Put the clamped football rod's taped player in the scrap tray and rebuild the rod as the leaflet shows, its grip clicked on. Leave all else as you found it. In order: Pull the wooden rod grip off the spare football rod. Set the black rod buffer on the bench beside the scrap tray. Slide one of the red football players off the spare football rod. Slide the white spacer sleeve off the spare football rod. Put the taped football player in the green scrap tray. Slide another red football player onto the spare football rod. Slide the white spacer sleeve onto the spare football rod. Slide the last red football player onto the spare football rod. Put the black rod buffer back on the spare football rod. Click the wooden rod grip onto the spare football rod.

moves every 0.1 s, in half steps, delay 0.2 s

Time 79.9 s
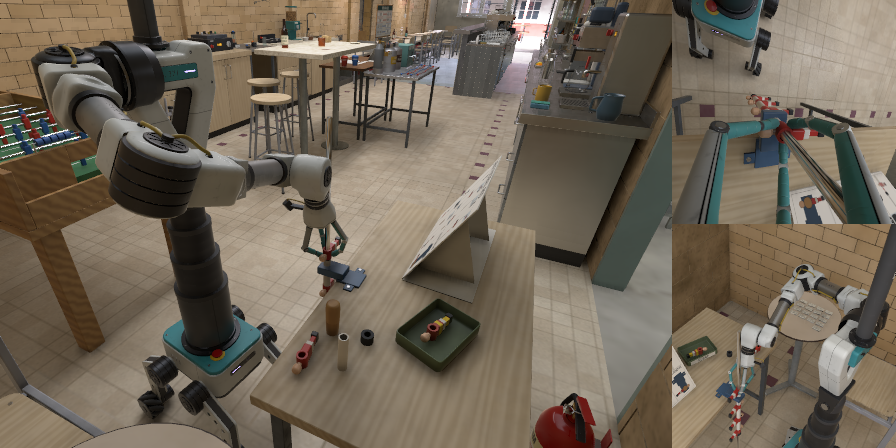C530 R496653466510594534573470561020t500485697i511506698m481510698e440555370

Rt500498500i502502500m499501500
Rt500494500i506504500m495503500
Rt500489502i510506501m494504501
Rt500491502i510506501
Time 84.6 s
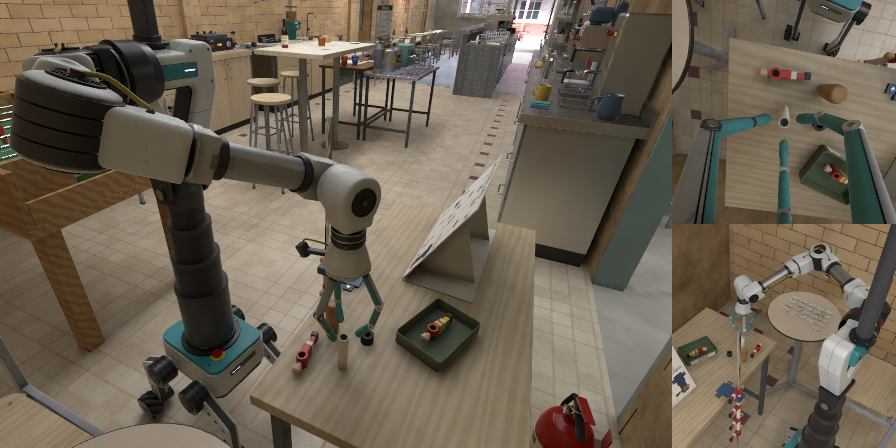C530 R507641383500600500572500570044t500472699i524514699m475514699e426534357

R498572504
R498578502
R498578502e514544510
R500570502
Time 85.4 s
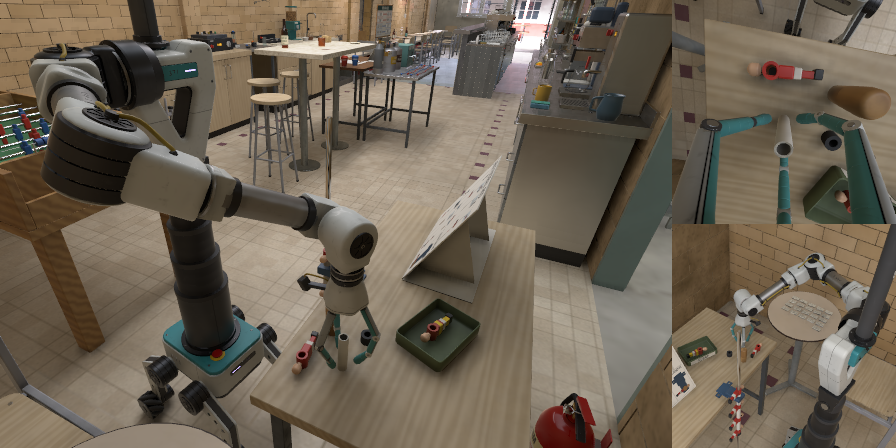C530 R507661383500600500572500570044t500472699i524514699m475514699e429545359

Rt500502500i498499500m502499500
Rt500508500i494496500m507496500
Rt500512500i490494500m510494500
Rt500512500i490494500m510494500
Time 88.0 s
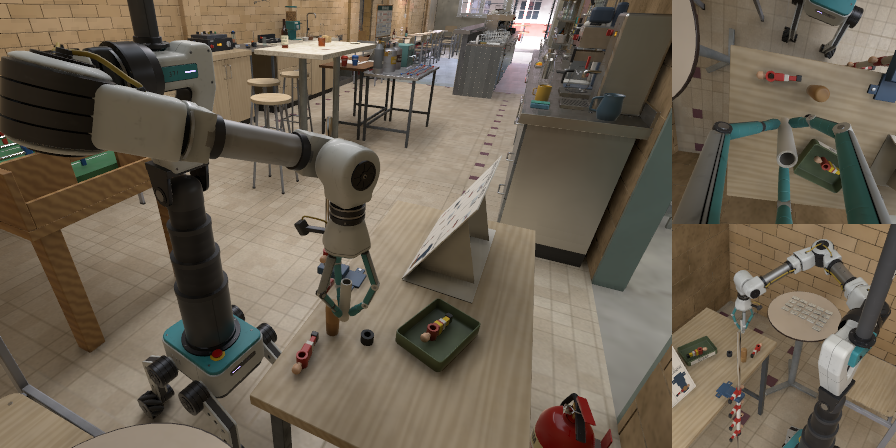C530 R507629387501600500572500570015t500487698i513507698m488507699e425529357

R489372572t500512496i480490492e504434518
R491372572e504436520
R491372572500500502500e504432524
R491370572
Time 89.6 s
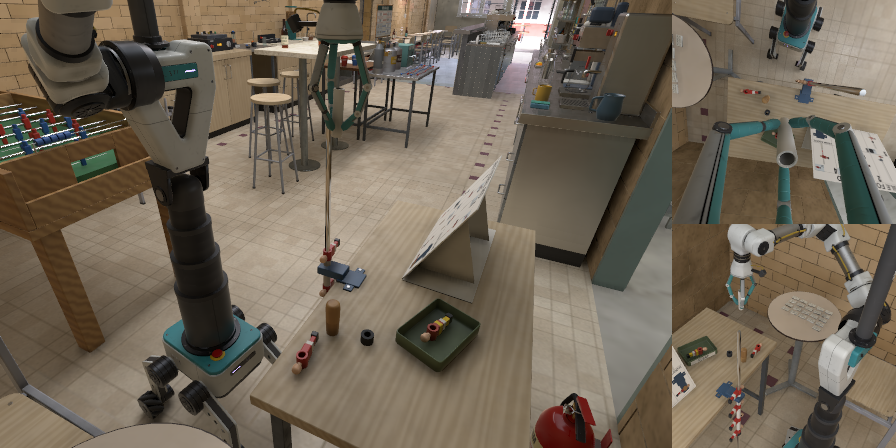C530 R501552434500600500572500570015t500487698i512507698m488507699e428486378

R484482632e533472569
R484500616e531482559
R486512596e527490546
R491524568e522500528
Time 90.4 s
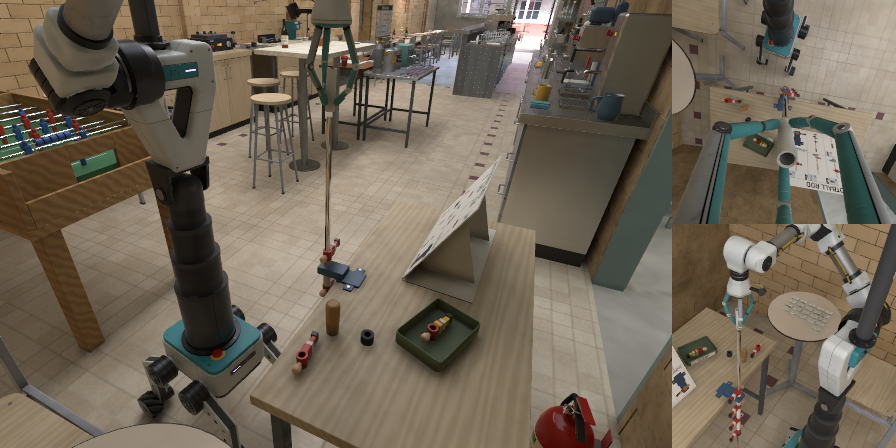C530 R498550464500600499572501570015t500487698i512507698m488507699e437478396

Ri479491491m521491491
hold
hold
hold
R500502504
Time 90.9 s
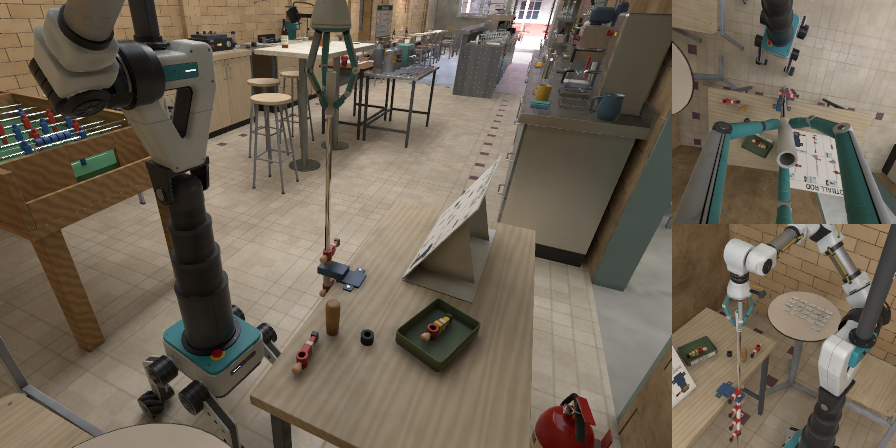C530 R498552465500600500572500570015t500488698i512508698m488507699e437479396

R500506504
R500510504
R500512504
R500514504
R500514504t500511497i479490492m522491491
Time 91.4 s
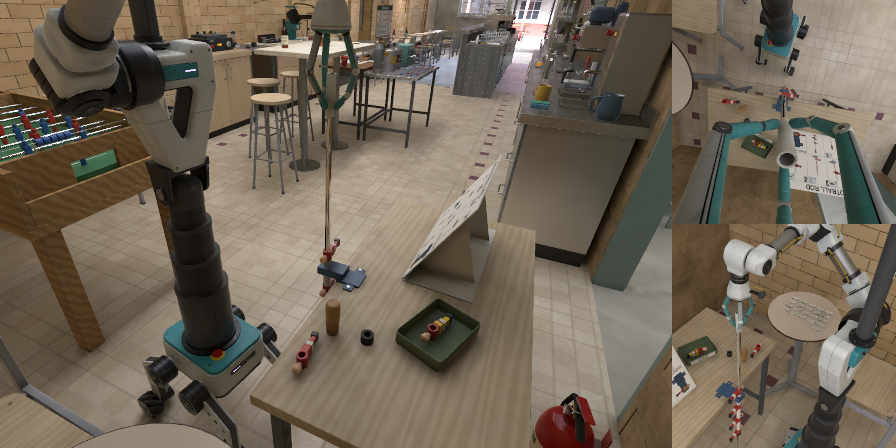C530 R498552465500600500572500570015t500488698i512508698m488507699e438479396

R500514504
R500510504
hold
hold
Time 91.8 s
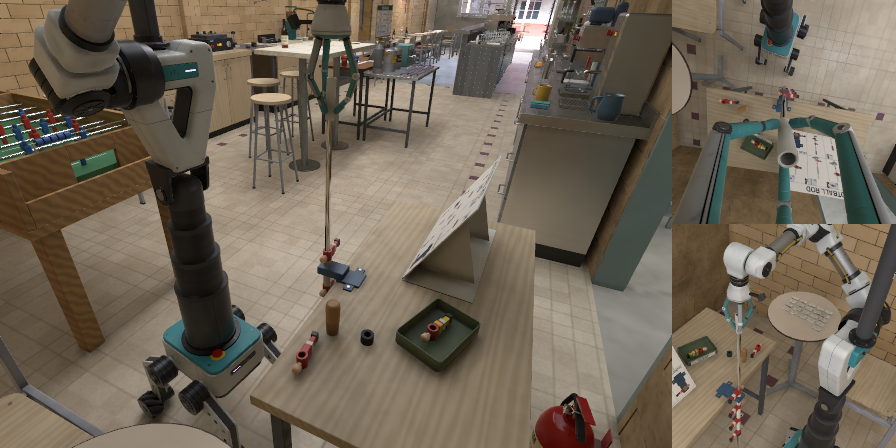C530 R498555465500600500572500570015t500487698i512507698m488507699e438480396

hold
hold
R498522504
R498544502504500498500
R498572498514500496500e499538452
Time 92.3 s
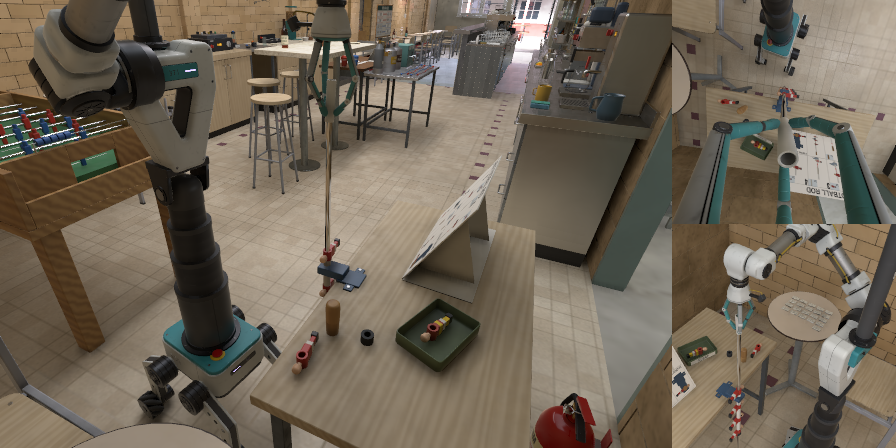C530 R498556465500600500572500570015t500487698i512507699m488507699e439480395

R498590494528500492500e487558422
R496602492538500489500e478578398
R496612492544500487500e470596385
R496620492544500487500e472606394
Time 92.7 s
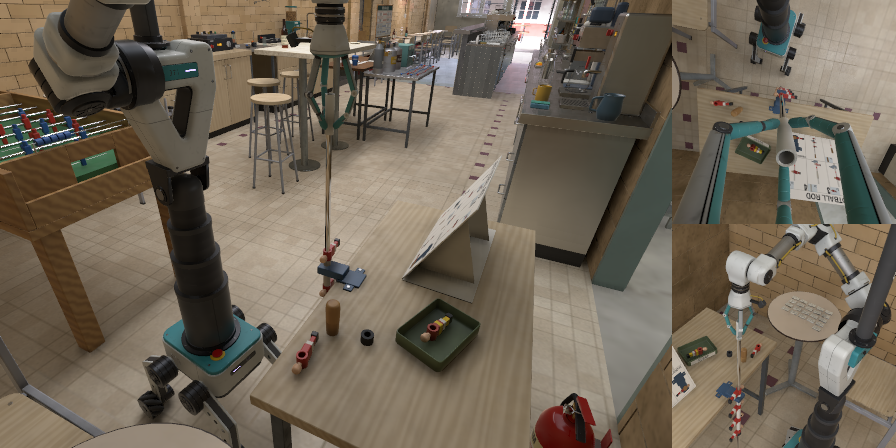C530 R498565465501600505571495570015t500487699i512507699m488507699e439485390

R496628496538500489500e477610410
R496636500526500492500i477491490m520490491e491600436
R498642502e507588462
R500646504e518578482
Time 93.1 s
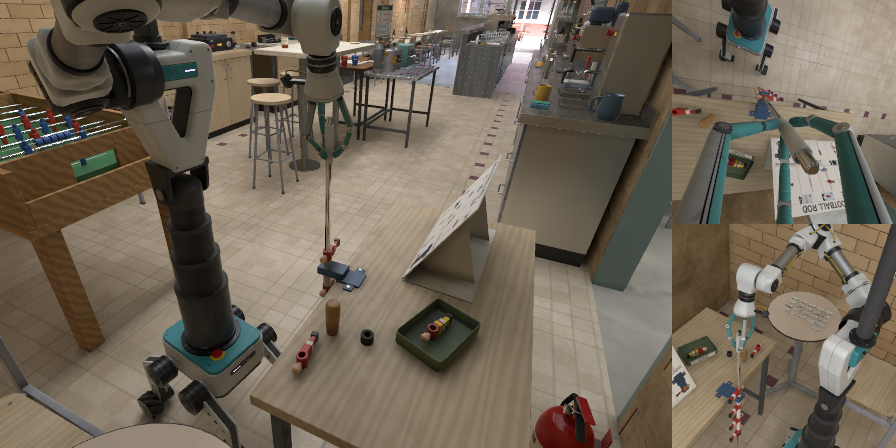C530 R497583464508596528571475566015t500488698i514507700m489508699e435500374

R500648506
R500650506502500498500
R500650506
R500646504t500510497i476490489m520489492
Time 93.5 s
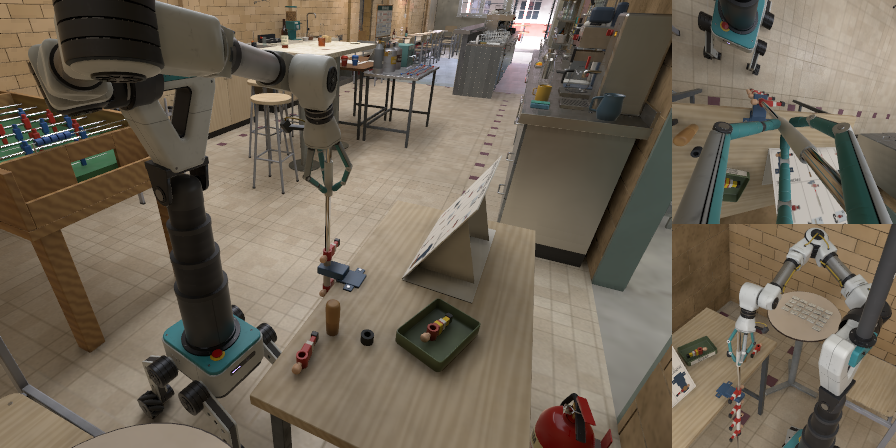C530 R497605464509594533570470565015t500488698i514508700m489508698e437513370

R500640504e520586502
R498618504
R498594504
R498570504
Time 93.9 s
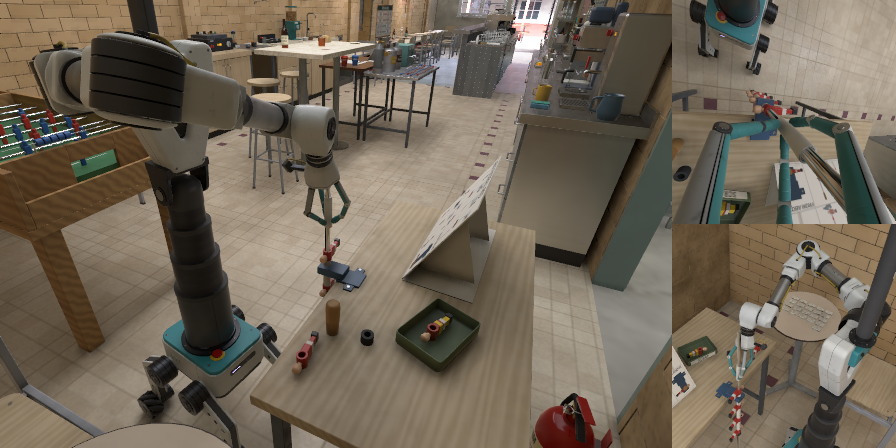C530 R498628464509594534570470565015t500488698i513508699m489508698e442527370

R498554502500500500500t500508498i482493492m515492494
R500534504t500503499i494498498m505498498
R500518504t500499500i501500500m500501500
Rt500499500i501500500m499501500
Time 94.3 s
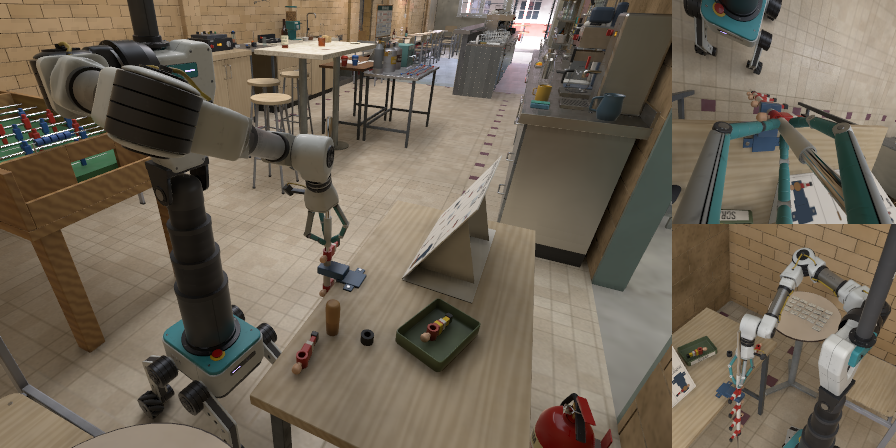C530 R497642464509594534570470565015t500487698i513508699m488507699e444535371

Rt500498500i502501500m499501500
Rt500498500i502501500m499501500
Rt500494500i505503500m495503500
Rt500487501i509505500m491505500
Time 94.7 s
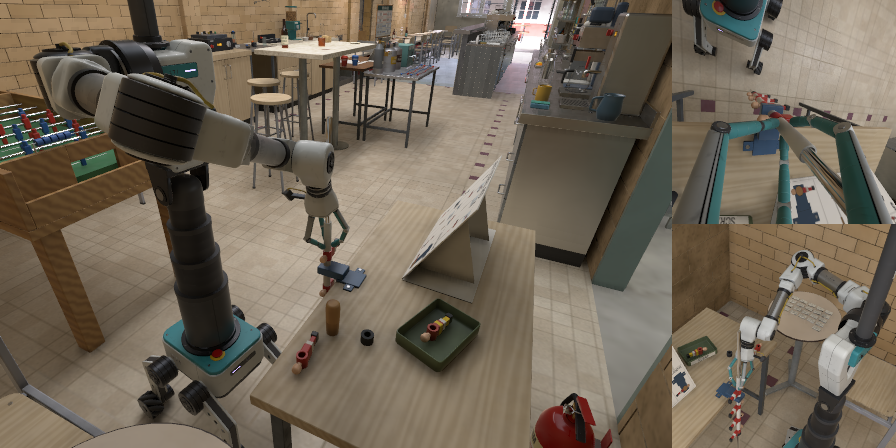C530 R497644464509594534570470565020t500485698i515508700m486508699e444537372

Rt500489501m491505500
Ri505503500
hold
hold
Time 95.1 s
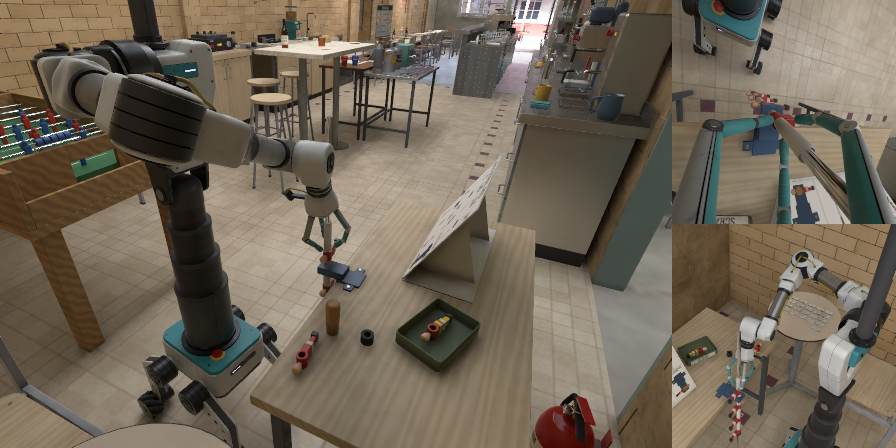C530 R497644464509594534570470565040t500473699i523513700m478513699e444537371

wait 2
R484494488
R467488469
R441480445e437476443
R427474425e419470435
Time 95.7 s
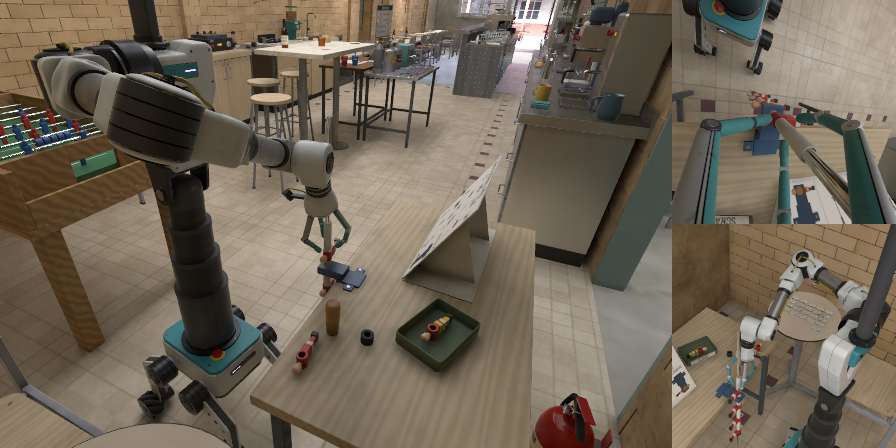C530 R497644464509594534570470565043t500472699i524514700m476514699e443537371

R428480405496502502500e409466433
R440490389492502504500e415466443
R462506379486504506500e431470457
R484518374482506508500
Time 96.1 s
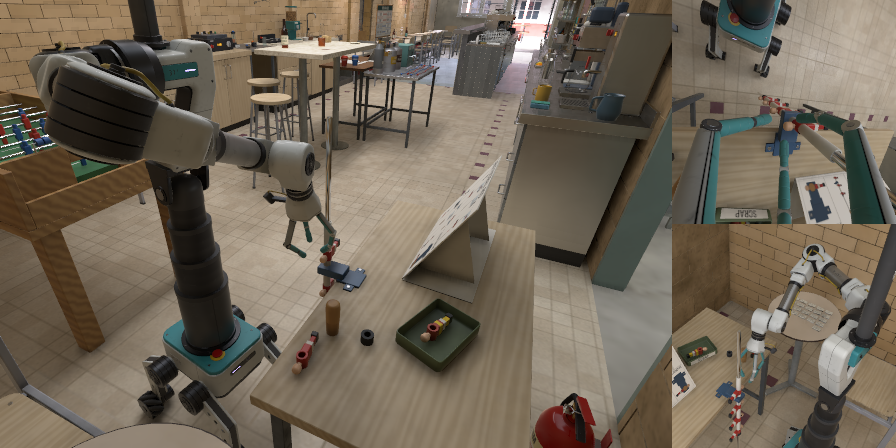C530 R486641451510594533570470564043t500472699i524514700m476514699e432533362

R500522370480506508500
R506528368478508510500
R508530366478508510500
R508530366478508510500
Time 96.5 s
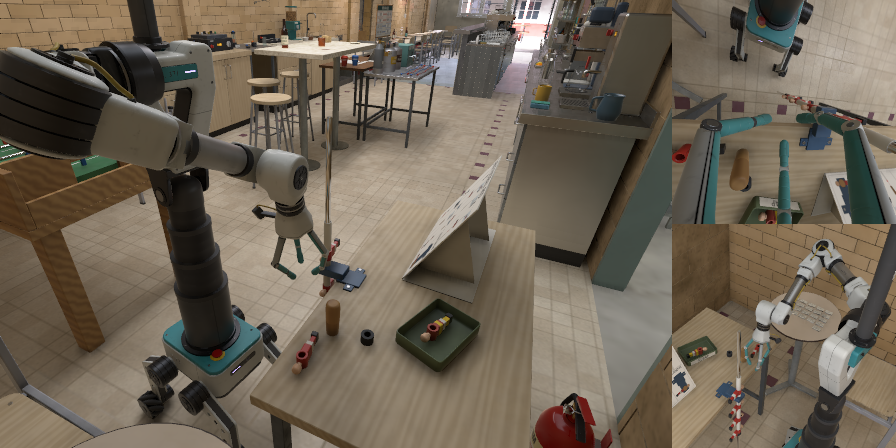C530 R483644430507597524573478565043t500472699i524514700m476514699e423529356

R508530366478508508500e470520484
R506530368476508508500e472524484
R506530372476508506500e474522486
R506528380478506506500e474536486
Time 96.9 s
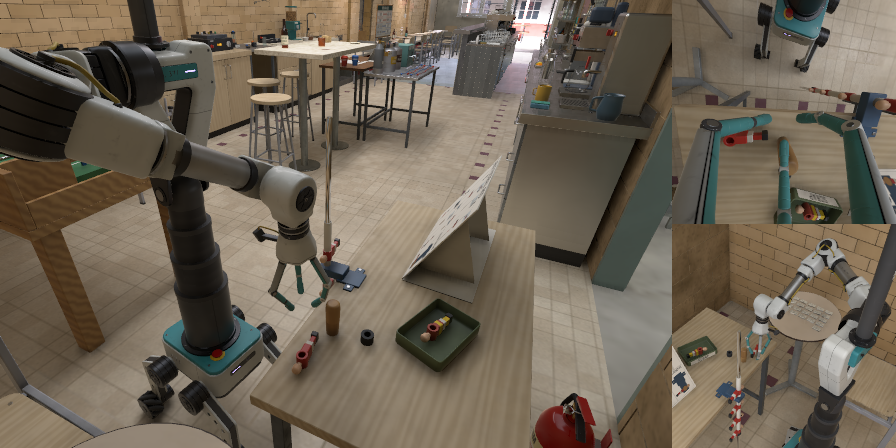C530 R485649408503599513577489563043t500472699i524514700m476514699e418529354

R506520402482506504500e476532488
R503516428486504504500
R503508456
hold
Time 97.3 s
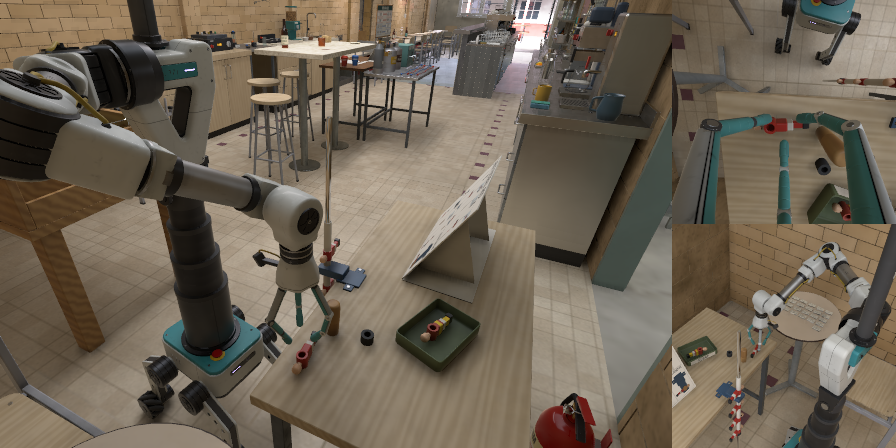C530 R485653389501600503579498561044t500472699i524514700m476514699e414534351

R500500494
hold
hold
hold
R500512504500494500500
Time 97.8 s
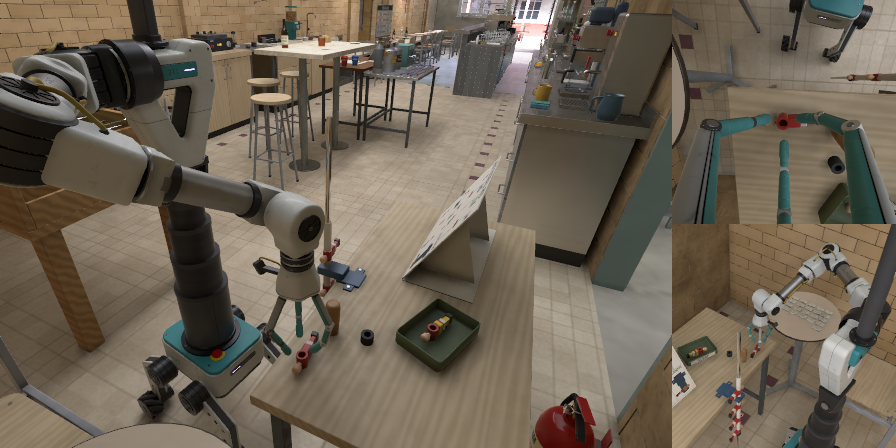C530 R485654385500600500579500561044t500472699i524514700m476514699e414535351

R498528506500490500500
R498544506500488500500
R500550504500488500500
R500542502500484500500
R500528500500480500500
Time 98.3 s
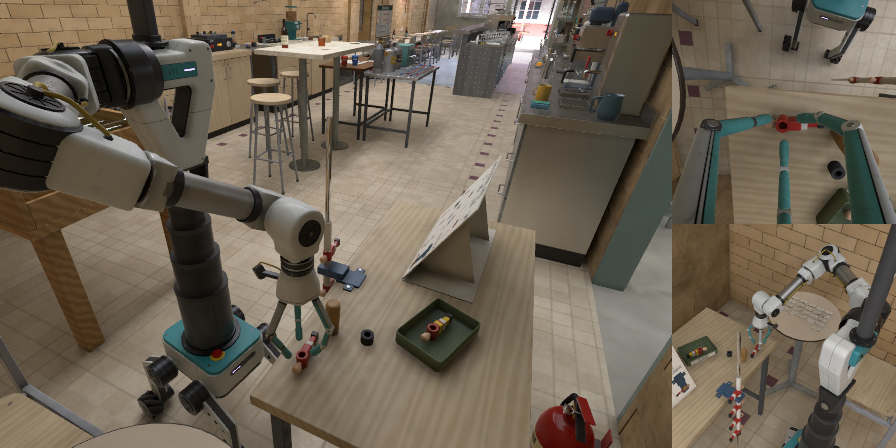C530 R485658385500600500577500564044t500472699i524514700m476514699e415537351

R500514500500480500500
R500506500500484500500e496514498
hold
hold
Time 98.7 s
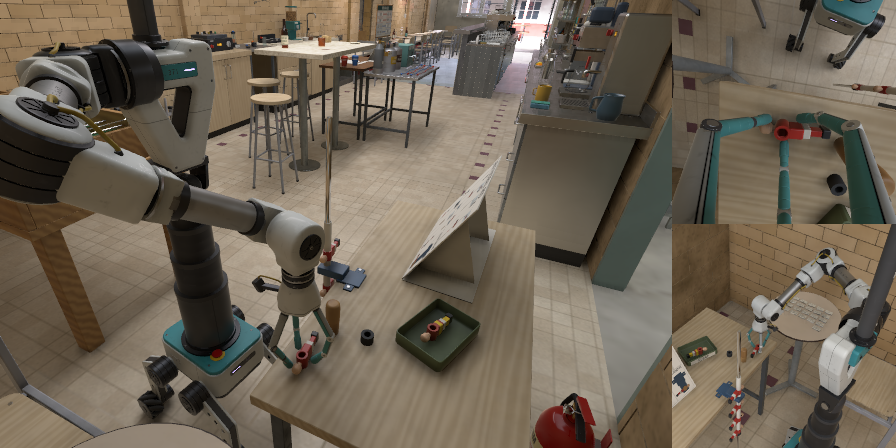C530 R485664385500600500571500571044t500472699i524514700m476514699e416541352

hold
Rt500502501i497499500m501499501
Rt500508501i492496500m506496501
Rt500512500i489494500m510494500
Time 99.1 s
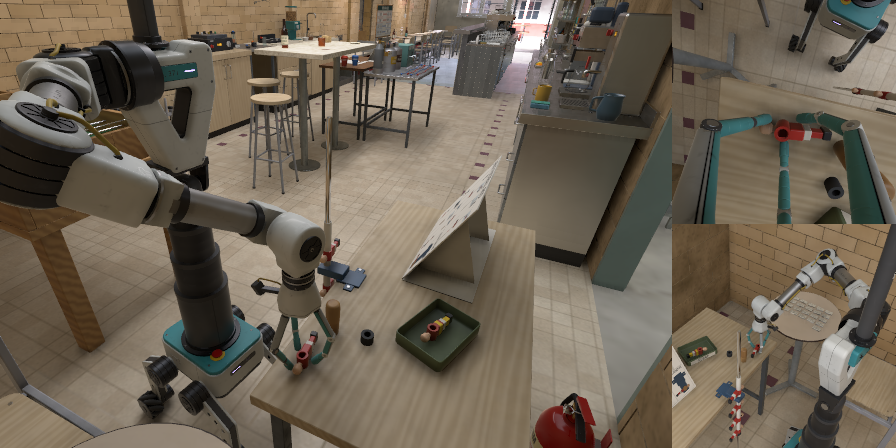C530 R486664385500600500568500574043t500472699i524514700m476514699e416542352

Rt500512500i490494500m511494500
Rt500506498i494496498m506496498
Rt500509496i489494495m513492495
Rt500514494i482491492m521487491
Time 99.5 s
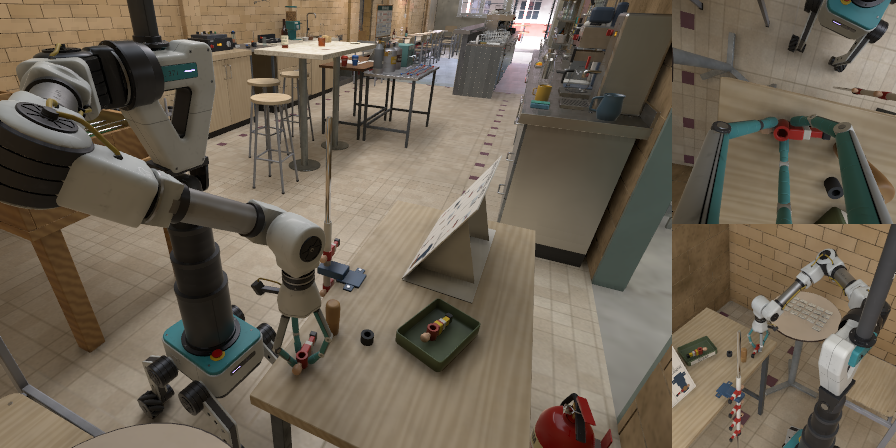C530 R486664385500600500568500574024t500483700i515508700m483510700e416542352

Rt500514495m522486491
Ri485495495
Ri486496495m522485490
Ri486497495m521485491
Rt500512496m520485491
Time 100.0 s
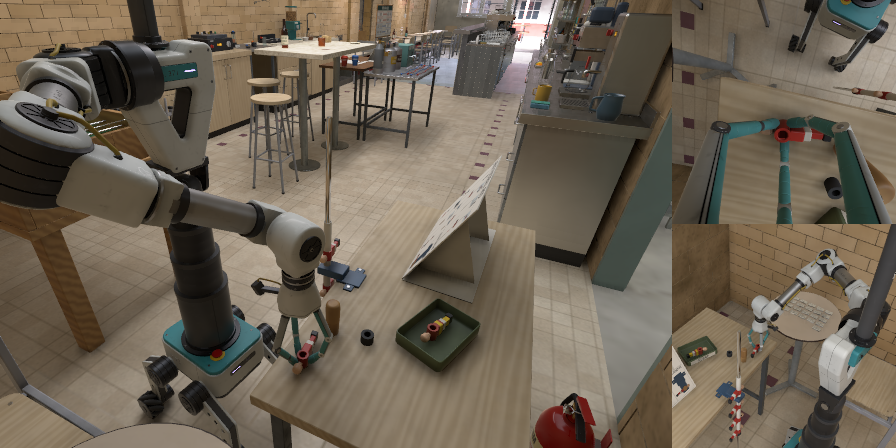C530 R485664385500600500568500574018t500486698i511505697m483511700e416542352

hold
hold
R500476502i485498495m520485491
R500452502
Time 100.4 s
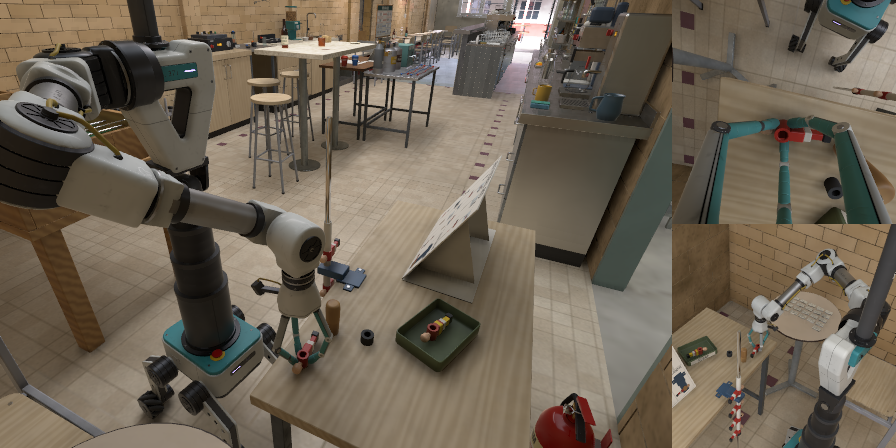C530 R485664385500600500568500574019t500486698i511505697m483510700e416542352

R500416502
R498388504
R500370510e472428492
R500362518
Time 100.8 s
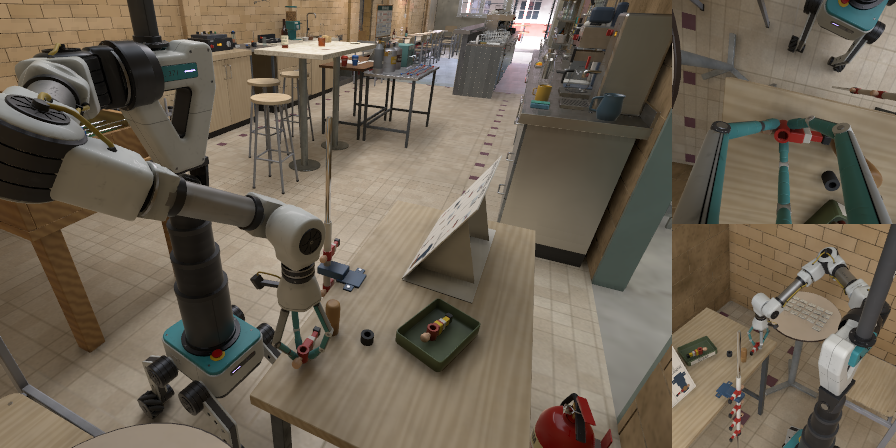C530 R486659385500600500568500574019t500486698i510506697m482510700e414539351

R503360532t499511497i487498496m521485491
R505364546e494426508
R507366558e504428514
R507370566e508426518
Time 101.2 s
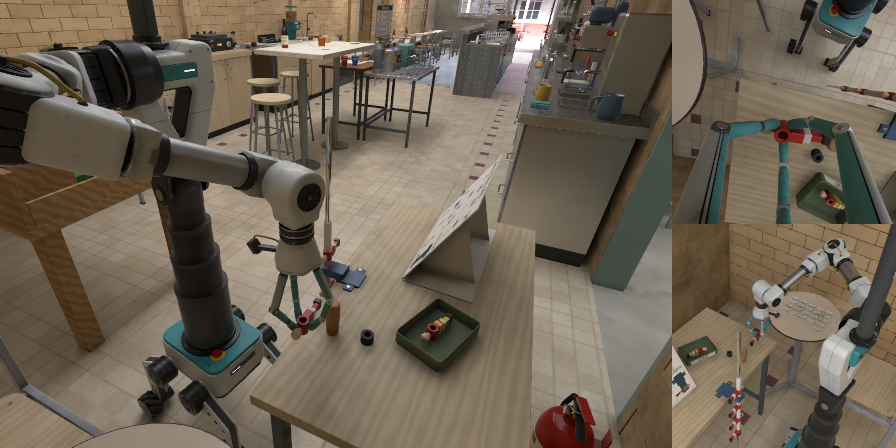C530 R486638387500600500568500574019t500486698i510507697m482510700e410528350

R507370570498502500500
R507370570t499510496i488499496m522484490
R507370570
R509372570500502502500e514432530
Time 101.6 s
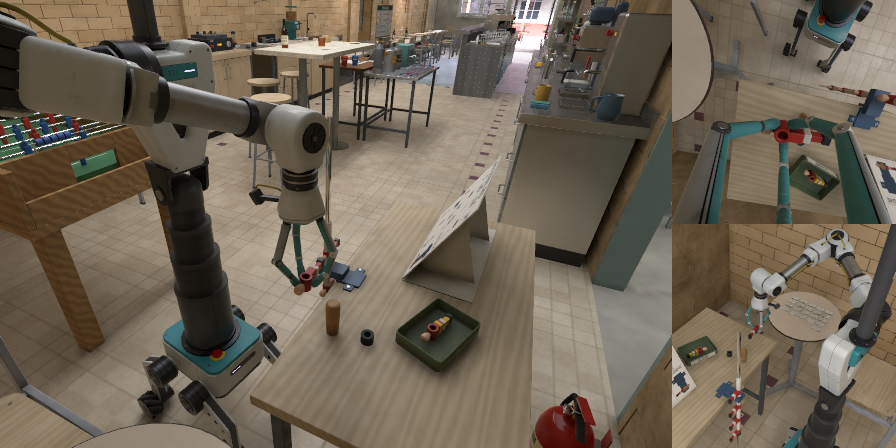C530 R487618396500600500568500574019t500486698i510507697m482510700e411516353

R509372570e513432532
R509372572e515432536
R507370572t499510497i489500497e513434538
R507372572500502500500e513434540
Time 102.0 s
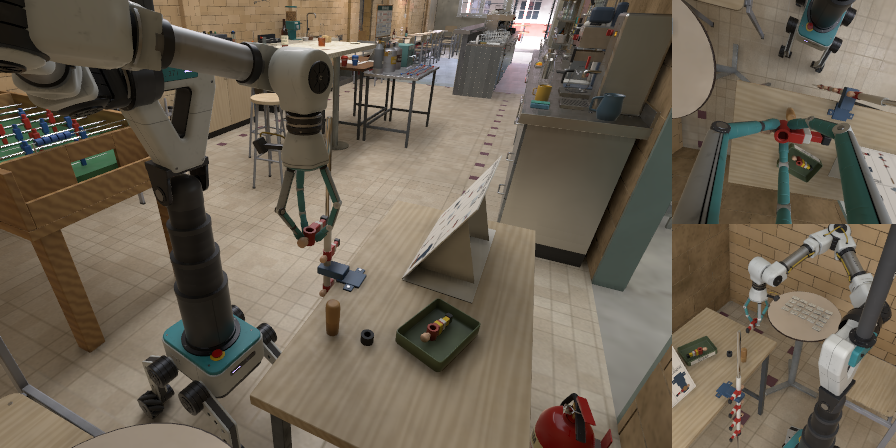C530 R488598406500600499569500573019t500486697i510507697m482510700e414505357

R507372572e513436542
R509372572e515438546
R509374576e517440550
R509378582500502502500t499510497m523484489e519440556
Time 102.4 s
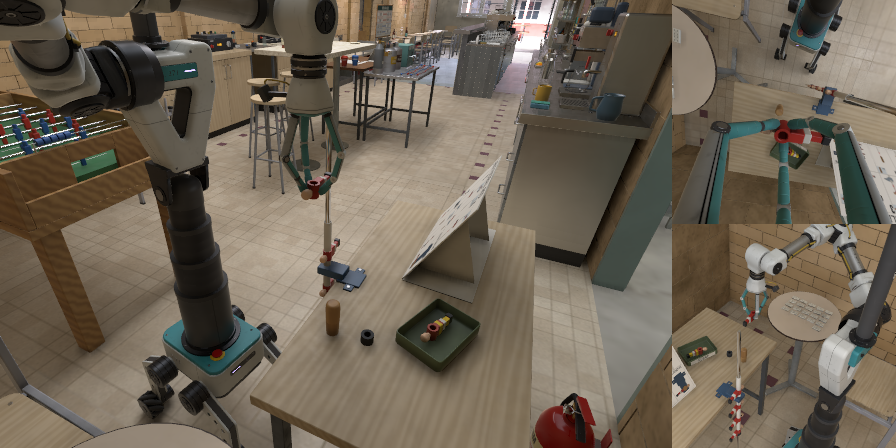C530 R490578417500600499569500572019t500486697i510507697m482510700e416494364

R510390594e527444562
R512402606500502500500e535446571
R514424620500502500500e543452577
R516442630t499510497i489501497e549458583
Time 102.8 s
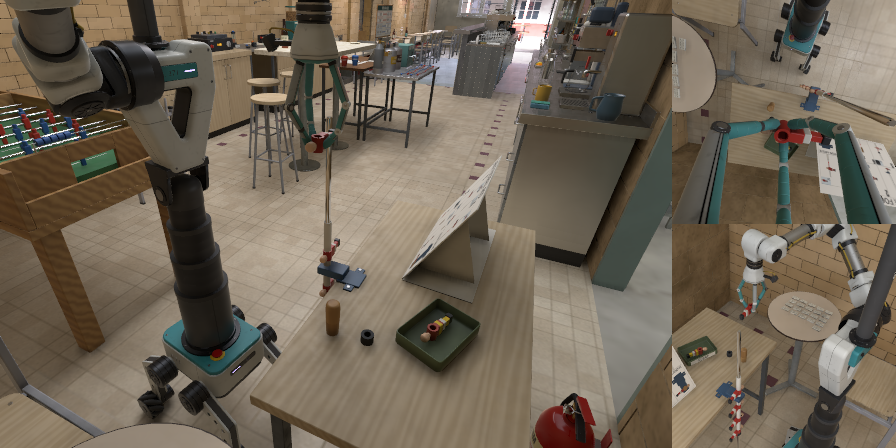C530 R491559429500600499570500571019t500486698i510507697m482510699e420484373

R518466634e553468585
R518482632502502500500e553478583
R514500616t499509497e549488573
R510512596
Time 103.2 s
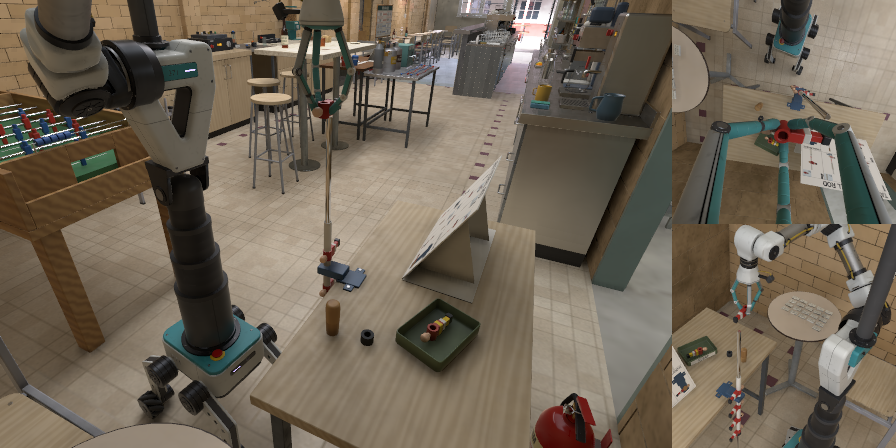C530 R494549448500600499571501571019t500486698i510507697m482510699e427477386

R507522566
R503528542
R502522520
R500514510
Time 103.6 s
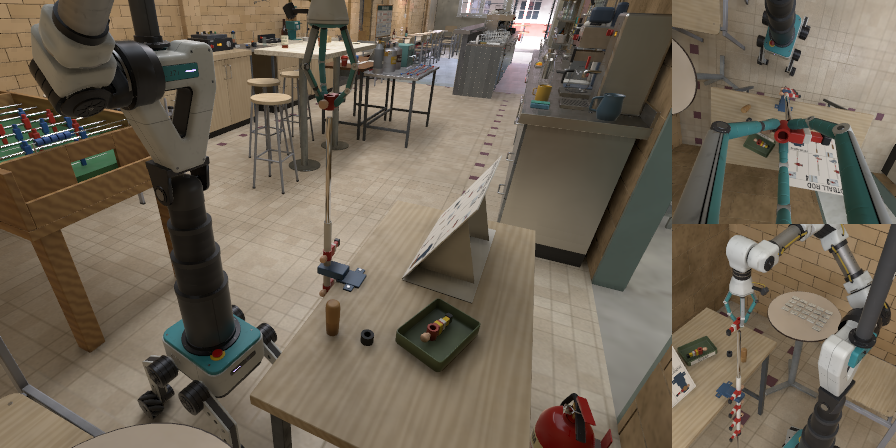C530 R496550464500600500571500570019t500486698i510507697m482510699e434475397

hold
hold
hold
hold
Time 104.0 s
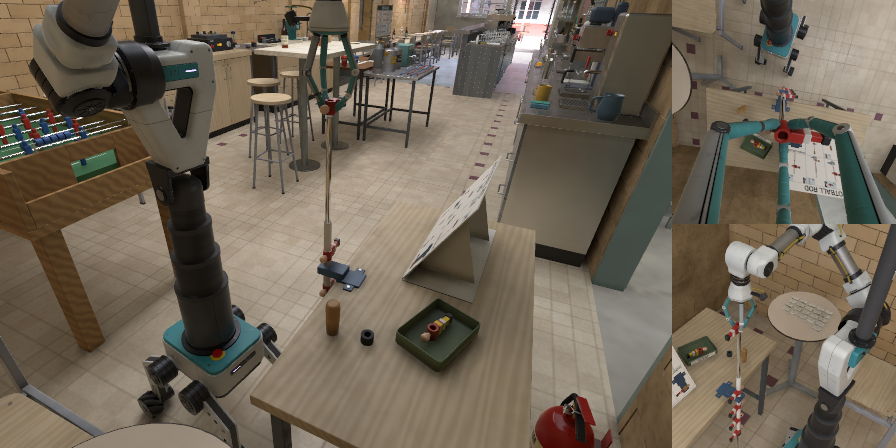C530 R497553466500600500571500570019t500486698i510507697m482510699e436476398

hold
R498502502500498500500t499509497m524485489
R498506502498496500500
R498510502
R500512502
R500514502500500500500
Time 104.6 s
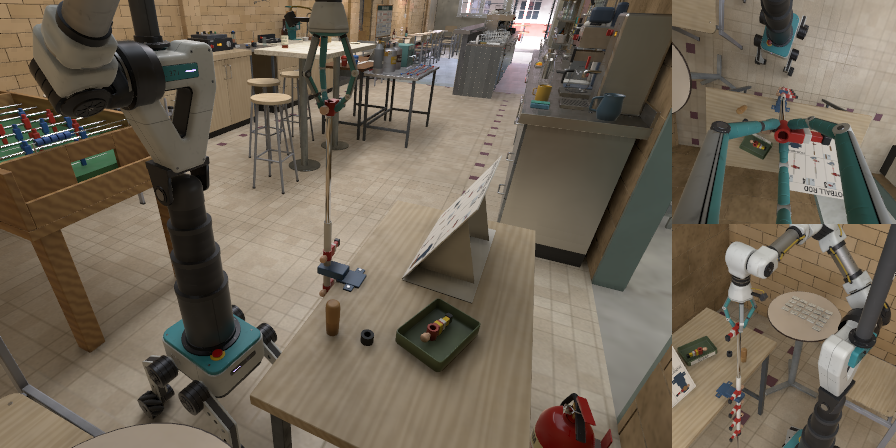C530 R496554466500600500571500571019t500486697i510507697m482510699e436476397

R500514502
R500514502
R500512504
hold
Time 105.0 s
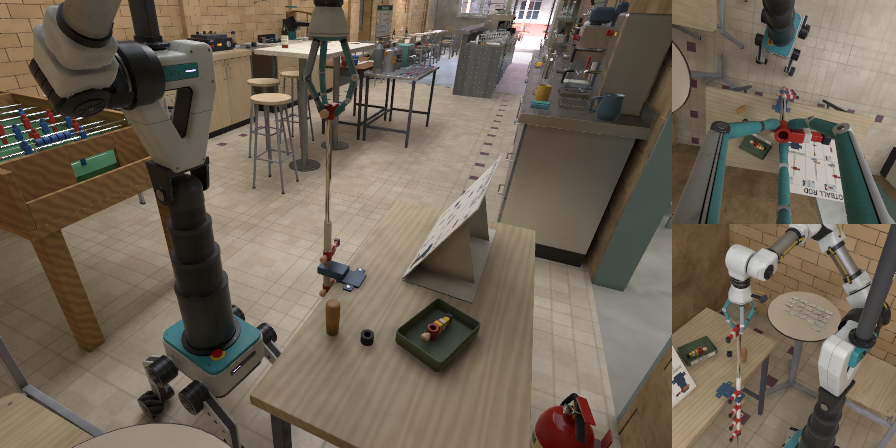C530 R496556465500600500570500571019t500486697i510507698m482510699e436477397

hold
hold
hold
hold
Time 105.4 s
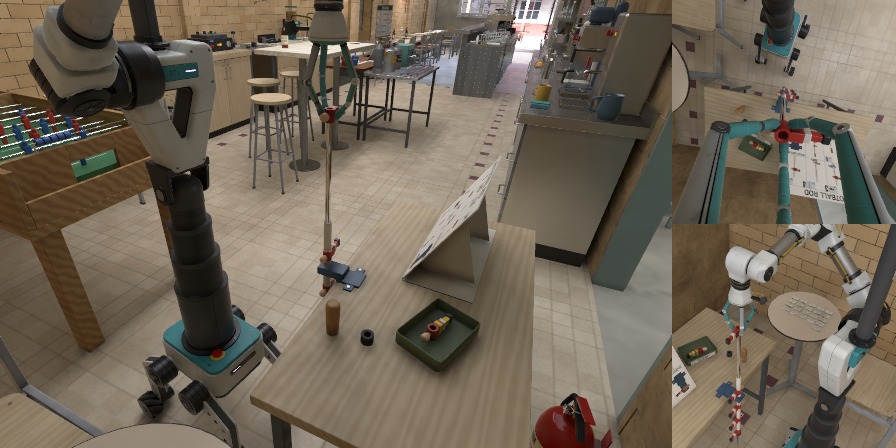C530 R496557465500600500570500571019t500486697i510507698m482510699e437478397

hold
R498498506
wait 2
R498520504504500500500e500506492
R498542502508500498500
R498572498520504494500
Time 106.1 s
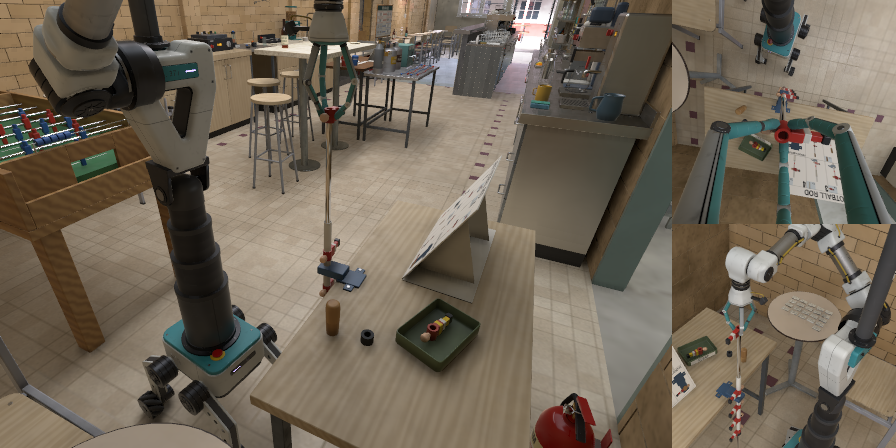C530 R496557466500600500570500571019t500486697i510507698m482510699e437478397

R498592496532506491500
R496606492542508489500e478580392
R496614492546508489500e474592388
R496622494542506491500e478594402
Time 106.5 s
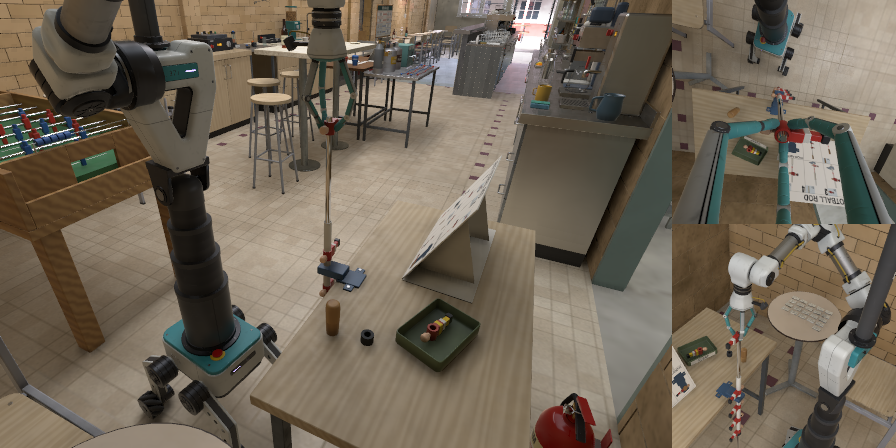C530 R496566466502600508571493570019t500486698i510507698m482510699e436482390

R496630498534504493500e489592424
R498640500522502494500
R498646504
R498646504
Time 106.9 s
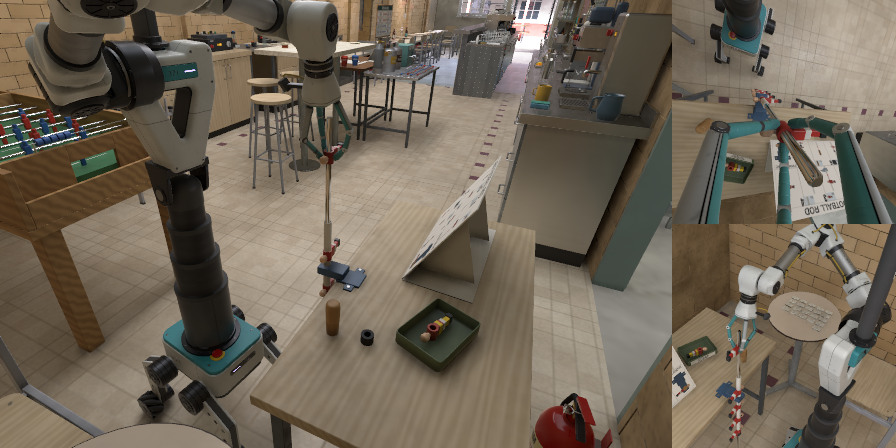C530 R496585465508595530573474564019t500487697i511507698m482511698e433496375

R498640506e532568497
R500620506
R500596504
R500572504
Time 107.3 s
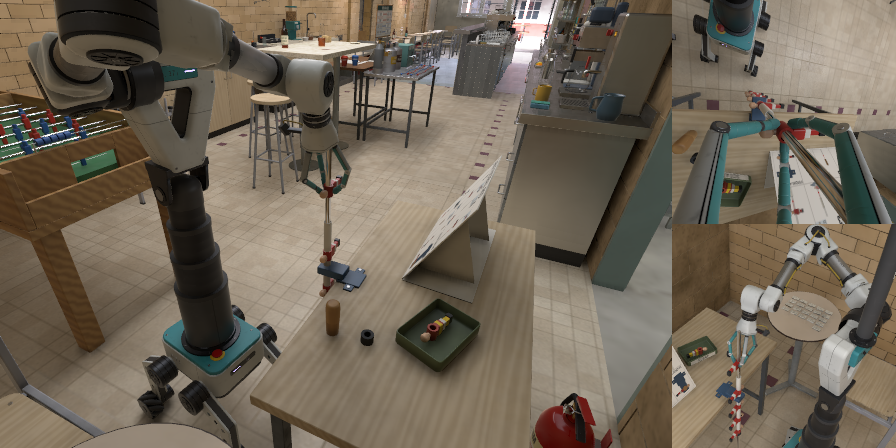C530 R496607465510594534573470562019t500486697i511507698m482511698e437508372

R500556504t499507498i491501497m517487493
R500536504t500502499i497500499m506496498
Rt500499500i501500500m499500500
Ri501501500m499501500
